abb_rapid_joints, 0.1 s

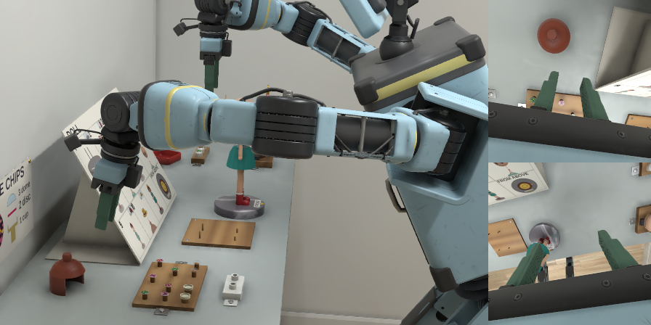R joints 141 41 -94 90 -71 102 -129, 521 -231 269, 0 0 -100, 1 -100 0, 80. L joints 132 42 -109 76 -82 74 -151, 641 318 128, 21 -2 -98, -7 -100 1, 33. Torso joints 409. Base. Camera 286 1651 657, 8 -95 -29, -100 -9 4
T_ROB_R: MoveAbsJ [141.2,40.7,-93.9,90.4,-71.1,101.9,-129.3], vmax, fine, tool0;
T_ROB_R: g_MoveTo 80.2;
T_ROB_L: MoveAbsJ [132.2,42.5,-109.3,76.4,-82.1,73.8,-151.3], vmax, fine, tool0;
T_ROB_L: g_MoveTo 33.0;
Set_torso [409.0];
Set_base [0.0,0.0,0.0];

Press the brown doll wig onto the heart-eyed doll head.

T_ROB_R: MoveAbsJ [141.3,41.1,-93.8,90.9,-71.1,101.9,-129.2], vmax, fine, tool0;
T_ROB_L: MoveAbsJ [132.5,42.6,-109.4,77.0,-82.3,73.9,-150.9], vmax, fine, tool0;
Set_base [25.8,22.3,0.1];
